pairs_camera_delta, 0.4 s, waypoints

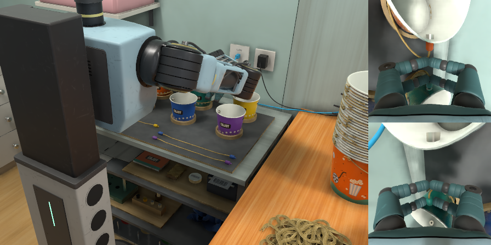R 141 -115 1490, 13 50 86, -45 80 -40, 0, tips 19 -7 108, 19 7 108, -19 12 109, -19 -13 109. L -12 -164 1557, 15 48 86, 44 -81 38, 0, tips 19 4 109, 19 -7 111, -19 -7 109, -19 7 109. Base. Camera 707, 1 -87 -50

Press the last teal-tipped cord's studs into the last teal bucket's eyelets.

R: position x=-1 y=+0 z=+0 thumb thumb_x=+0 thumb_y=+1 thumb_z=+0 index index_x=+0 index_y=-1 index_z=+0 middle middle_x=+0 middle_y=-4 middle_z=-3 ring ring_x=+0 ring_y=+3 ring_z=-2 | L: position x=+2 y=+0 z=+0 rotation rx=-0.2 ry=+0.0 rz=-0.4 thumb thumb_x=+0 thumb_y=-10 thumb_z=-8 index index_x=+0 index_y=+16 index_z=-14 middle middle_x=+0 middle_y=+13 middle_z=-11 ring ring_x=+0 ring_y=-13 ring_z=-11 | base forward=+0 left=+0 turn_left=+0.0
